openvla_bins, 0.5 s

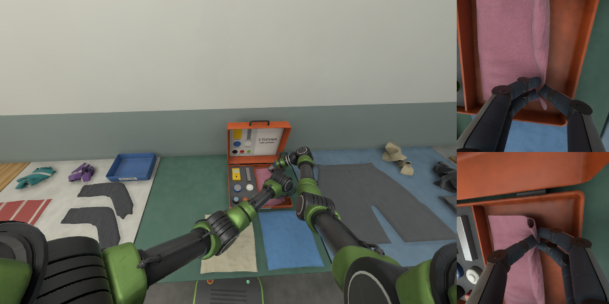R 281 128 979, -25 52 82, 97 11 23, 0, tips 0 0 142, 12 15 144, -12 10 146. L 288 251 872, -7 54 84, 100 0 8, 0, tips 0 16 143, 12 4 143, -12 5 144. Base. Camera 852, 0 -67 -75

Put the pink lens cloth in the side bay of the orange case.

132 130 132 128 128 128 0 128 128 128 128 128 128 128 128 128 135 130 133 126 125 130 0 128 128 128 128 128 128 128 128 128 128 128 128
